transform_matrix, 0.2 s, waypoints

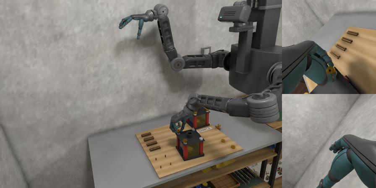R 666 -286 709, 59 -5 -80, 80 -7 59, 96, tips 15 -12 123, 21 106 124, 4 106 125, -13 107 122. L 513 -20 147, 0 0 -100, -93 37 0, 17, tips 16 -29 124, 23 -62 125, 6 -61 125, -10 -43 56. Base. Camera 970 881 830, -25 -88 -39, -94 31 -10
right matrix: 0.085 0.802 0.591 0.666 0.996 -0.066 -0.054 -0.286 -0.005 0.593 -0.805 0.709; gripper: 0.096; thumb: 0.015 -0.012 0.123; index: 0.021 0.106 0.124; middle: 0.004 0.106 0.125; ring: -0.013 0.107 0.122
left matrix: -0.371 -0.929 -0.003 0.513 -0.929 0.371 0.005 -0.020 -0.003 0.004 -1.000 0.147; gripper: 0.017; thumb: 0.016 -0.029 0.124; index: 0.023 -0.062 0.125; middle: 0.006 -0.061 0.125; ring: -0.010 -0.043 0.056
base: 0.000 0.000 0.000

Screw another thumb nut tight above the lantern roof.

right matrix: 0.086 0.808 0.582 0.666 0.996 -0.060 -0.064 -0.286 -0.017 0.586 -0.810 0.710
left matrix: -0.705 -0.709 -0.009 0.513 -0.709 0.705 0.009 -0.020 0.000 0.012 -1.000 0.147; gripper: 0.003; thumb: 0.016 -0.045 0.119; index: 0.022 -0.054 0.123; middle: 0.006 -0.053 0.122; ring: -0.010 -0.042 0.056
